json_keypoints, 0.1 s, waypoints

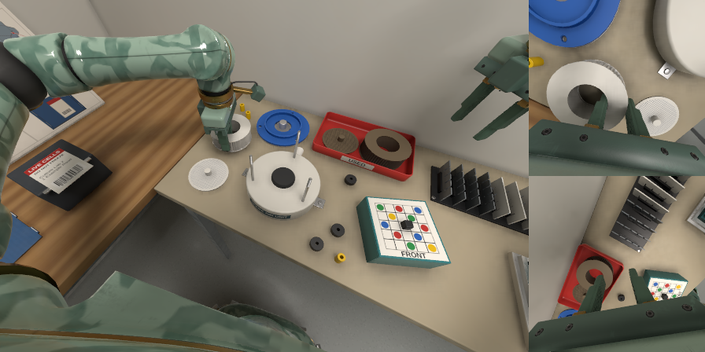R 585 -257 166, 1 1 -100, -84 -54 -1, 42. L 524 222 36, 0 0 -100, -98 -18 0, 29. Base. Head 17 56. Camera 206 22 406, 54 17 -83, 30 -95 0
{"right": {"points": [584.5, -258.3, 286.2, 611.1, -240.6, 166.4, 559.2, -273.8, 165.9]}, "left": {"points": [523.5, 221.9, 155.7, 500.0, 217.8, 35.6, 547.9, 226.6, 35.8]}, "base": [0.0, 0.0, 0.000], "head": [0.302, 0.972]}

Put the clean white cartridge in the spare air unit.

{"right": {"points": [584.8, -259.1, 286.8, 610.9, -240.4, 167.1, 559.4, -274.2, 166.4]}, "left": {"points": [519.1, 216.2, 200.1, 499.0, 212.7, 79.9, 541.0, 220.5, 80.2]}, "base": [0.0, 0.1, 0.000], "head": [0.289, 0.971]}
